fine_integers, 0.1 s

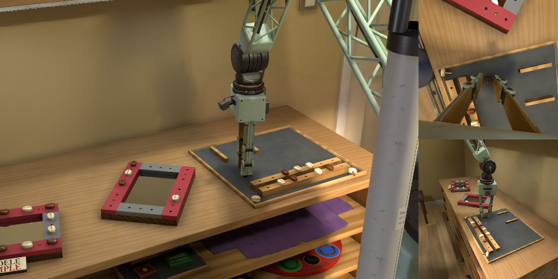R 854 -133 831, 0 0 -100, 94 -34 0, 35. Camera -496 745 1681, 79 -44 -43, -48 -88 1
85357,-13273,83142,-25716,-18007,-50,3490

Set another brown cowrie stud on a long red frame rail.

85339,-13263,82245,-25731,-18011,-75,3493
